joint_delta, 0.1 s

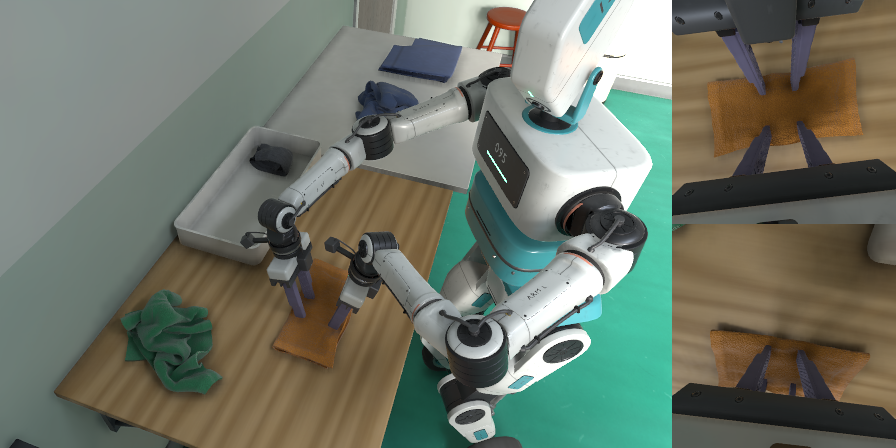R joints 76 -4 -85 37 -90 85 68, 538 16 800, -18 15 -97, -48 -87 -4, 48. L joints 80 29 -100 105 -116 68 -126, 464 58 800, 24 -13 -96, -48 -88 0, 48. Torso joints 341. Base. Camera 623 746 1788, -15 -70 -70, -98 18 3

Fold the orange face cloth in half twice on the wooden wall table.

R494496500489500493491495 L494498496492500495497495 T499 B500500500
